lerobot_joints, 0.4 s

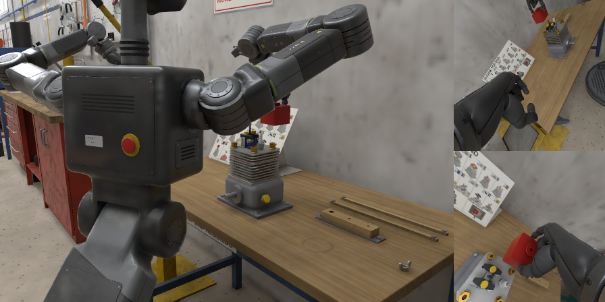R joints 132 42 -108 118 -98 91 -82, 458 -186 1075, 0 -1 -100, 89 -45 0, 43, tips 16 8 124, 15 87 125, 7 45 62, -10 42 56, -22 42 51. L joints 138 76 -109 96 125 -83 -36, 412 362 1113, 0 0 -100, -50 87 1, 12, tips 17 -28 106, 17 -67 108, 6 -43 74, -10 -40 66, -21 -39 59. Torso joints 253. Base. Camera -688 -572 1233, 87 42 -24, 43 -90 -1
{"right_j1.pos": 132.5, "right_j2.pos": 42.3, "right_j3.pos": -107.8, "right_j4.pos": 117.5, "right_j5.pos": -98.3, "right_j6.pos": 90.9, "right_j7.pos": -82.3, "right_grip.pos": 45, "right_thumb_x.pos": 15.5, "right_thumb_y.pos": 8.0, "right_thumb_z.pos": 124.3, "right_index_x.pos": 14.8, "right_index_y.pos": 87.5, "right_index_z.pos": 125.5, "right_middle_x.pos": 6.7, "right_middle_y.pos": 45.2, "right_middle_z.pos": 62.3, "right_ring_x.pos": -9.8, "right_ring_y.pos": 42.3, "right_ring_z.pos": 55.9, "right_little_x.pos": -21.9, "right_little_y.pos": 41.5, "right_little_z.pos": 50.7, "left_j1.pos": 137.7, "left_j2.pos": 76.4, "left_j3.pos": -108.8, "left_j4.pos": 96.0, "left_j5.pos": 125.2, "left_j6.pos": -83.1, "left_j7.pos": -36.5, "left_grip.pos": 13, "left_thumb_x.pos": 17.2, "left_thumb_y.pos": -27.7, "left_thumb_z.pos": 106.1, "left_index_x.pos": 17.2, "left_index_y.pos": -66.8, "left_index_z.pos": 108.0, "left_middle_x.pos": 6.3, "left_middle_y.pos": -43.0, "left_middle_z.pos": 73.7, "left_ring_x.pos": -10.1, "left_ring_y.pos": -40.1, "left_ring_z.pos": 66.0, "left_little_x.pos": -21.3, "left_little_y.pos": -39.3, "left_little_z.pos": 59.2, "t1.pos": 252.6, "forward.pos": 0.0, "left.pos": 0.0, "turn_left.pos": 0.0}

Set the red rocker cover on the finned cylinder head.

{"right_j1.pos": 136.8, "right_j2.pos": 32.5, "right_j3.pos": -102.5, "right_j4.pos": 118.1, "right_j5.pos": -88.5, "right_j6.pos": 96.0, "right_j7.pos": -72.8, "right_grip.pos": 29, "right_thumb_x.pos": 16.2, "right_thumb_y.pos": 25.5, "right_thumb_z.pos": 122.7, "right_index_x.pos": 15.9, "right_index_y.pos": 70.7, "right_index_z.pos": 124.6, "right_middle_x.pos": 6.7, "right_middle_y.pos": 44.4, "right_middle_z.pos": 62.9, "right_ring_x.pos": -10.8, "right_ring_y.pos": 43.3, "right_ring_z.pos": 55.9, "right_little_x.pos": -21.5, "right_little_y.pos": 41.5, "right_little_z.pos": 50.7, "left_j1.pos": 137.6, "left_j2.pos": 76.4, "left_j3.pos": -108.8, "left_j4.pos": 96.0, "left_j5.pos": 125.2, "left_j6.pos": -83.0, "left_j7.pos": -36.5, "left_grip.pos": 13, "left_thumb_x.pos": 17.1, "left_thumb_y.pos": -27.6, "left_thumb_z.pos": 106.1, "left_index_x.pos": 17.5, "left_index_y.pos": -66.1, "left_index_z.pos": 107.9, "left_middle_x.pos": 6.3, "left_middle_y.pos": -43.4, "left_middle_z.pos": 73.4, "left_ring_x.pos": -10.2, "left_ring_y.pos": -40.6, "left_ring_z.pos": 65.3, "left_little_x.pos": -21.3, "left_little_y.pos": -39.7, "left_little_z.pos": 58.9, "t1.pos": 253.3, "forward.pos": -0.1, "left.pos": 0.0, "turn_left.pos": 0.0}
